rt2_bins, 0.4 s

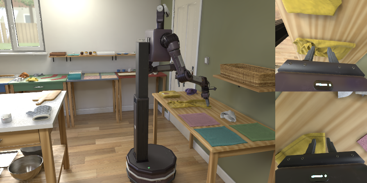R 505 -146 43, 23 -12 -97, -59 -81 -5, 35. L 351 134 163, -1 -28 -96, 100 0 -1, 42. Base. Camera -531 -1784 676, 20 94 -27, 98 -21 0

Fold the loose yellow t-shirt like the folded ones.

0 133 126 108 123 132 118 173 128 128 128 128 128 128 158 128 128 128
